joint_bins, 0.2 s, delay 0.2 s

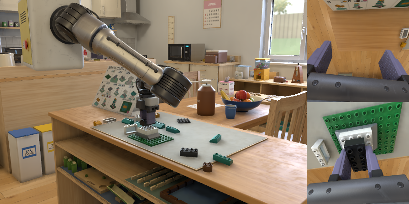R joints 47 42 -80 123 -127 90 68, 352 -146 88, 0 0 -100, 19 -98 0, 30. L joints -28 86 36 113 90 -98 21, 372 525 334, 0 0 -100, 0 -100 0, 94. Torso joints 579. Base. Camera -235 -1213 413, 49 85 -20, 87 -50 -1

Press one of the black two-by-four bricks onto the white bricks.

127 128 127 127 126 126 127 50 128 128 128 128 128 128 128 255 128 128 128 128
